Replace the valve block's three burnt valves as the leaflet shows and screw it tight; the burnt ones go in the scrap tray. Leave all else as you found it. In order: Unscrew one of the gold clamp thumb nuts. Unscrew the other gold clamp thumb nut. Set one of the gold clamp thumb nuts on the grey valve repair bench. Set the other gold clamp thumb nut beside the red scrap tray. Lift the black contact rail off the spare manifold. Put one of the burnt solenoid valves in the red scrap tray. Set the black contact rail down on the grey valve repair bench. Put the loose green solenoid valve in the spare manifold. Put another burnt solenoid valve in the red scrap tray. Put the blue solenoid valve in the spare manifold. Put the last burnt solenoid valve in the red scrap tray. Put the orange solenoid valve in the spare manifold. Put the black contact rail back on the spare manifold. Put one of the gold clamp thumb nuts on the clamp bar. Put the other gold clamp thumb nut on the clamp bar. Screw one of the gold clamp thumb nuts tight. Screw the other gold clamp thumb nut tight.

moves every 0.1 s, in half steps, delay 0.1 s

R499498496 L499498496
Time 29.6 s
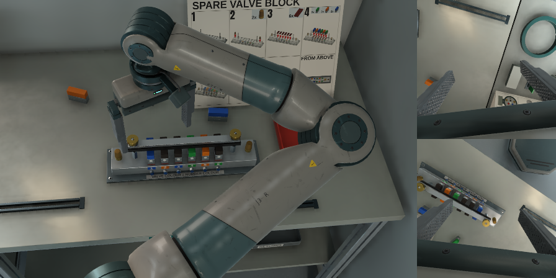C556 R484695379500600500413500451128e560652352 L380699399500600500413500451128e336643326

B502498495
B506492483
B511483466
B516475451
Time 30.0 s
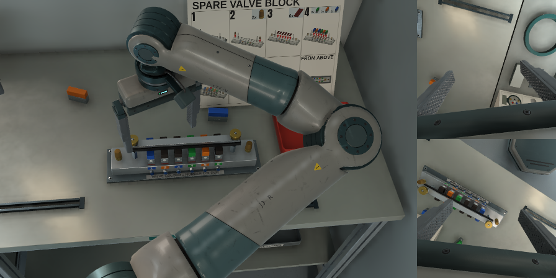C556 R488694379501600500411501454128e563652351 L385699402500600500411500454128e339643329

B519469439
B521465431
B522464428
B521466431
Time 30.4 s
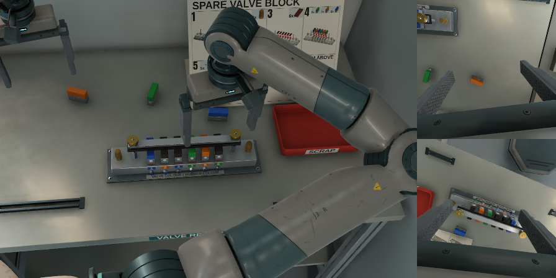C556 R521695381500600499404500471128e586652340 L424700422500600499404500471128e362643356

B519470439
B515476451
B510484465
B505492482
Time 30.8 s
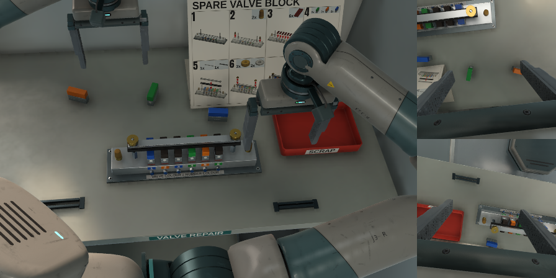C556 R549695377500600499401500486128e608652325 L460700433499600499401499487128e390643380

hold
hold
hold
R503500500
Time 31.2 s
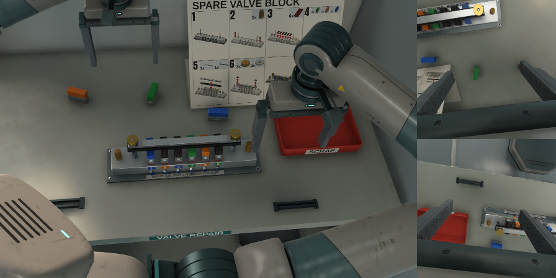C556 R551694375500600500401500488128e612652322 L462699433500600500401500488128e394643383

hold
hold
hold
hold
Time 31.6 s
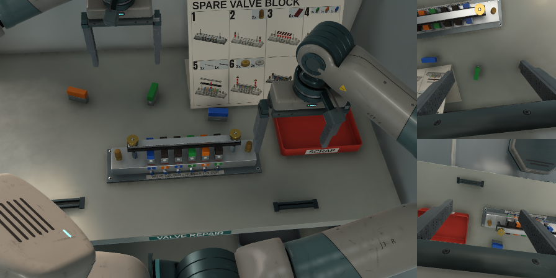C556 R552695376500600499401500488128e612652321 L464700433500600500401500488128e395643383

R494496502500524500460e499504508 L498498491500524500460
R492496509500552500460e496504520 L501498483500552500460
R486494517500592500460 L504498473500590500460
R479492525500620500460 L503498466500618500460
